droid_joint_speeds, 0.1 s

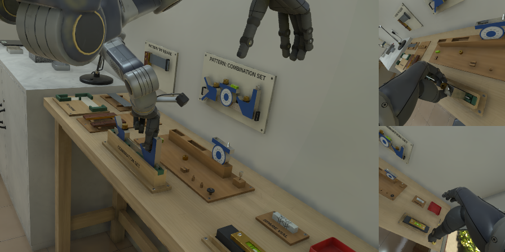R joints -27 107 55 109 -79 -113 -77, 411 -321 442, 0 0 -100, 100 0 0, 96, tips 15 -12 123, 21 106 124, 4 106 125, -13 107 122, -28 104 102. L joints 10 70 -105 98 46 -109 142, 411 61 100, 0 0 -100, -63 -78 0, 13, tips 15 -32 125, 24 -60 126, 7 -60 126, -10 -40 66, -22 -39 59. Torso joints 692. Base. Camera -96 -798 534, 56 75 -34, 82 -56 12

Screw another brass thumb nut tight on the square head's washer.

[0.00, 0.00, 0.00, 0.00, 0.00, 0.00, 0.00, 0.00, 0.000, 0.000, 0.000, 0.000, 0.000, 0.000, 0.000, 0.000, 0.000, 0.000, 0.000, 0.000, 0.000, 0.000, 0.000, 0.00, 0.00, 0.00, 0.00, 0.00, 0.00, 0.00, 1.00, 0.010, -0.032, -0.013, -0.009, 0.022, -0.009, 0.000, 0.032, -0.008, 0.000, 0.000, 0.000, 0.000, 0.000, 0.000, 0.000, 0.000, 0.000, 0.00]
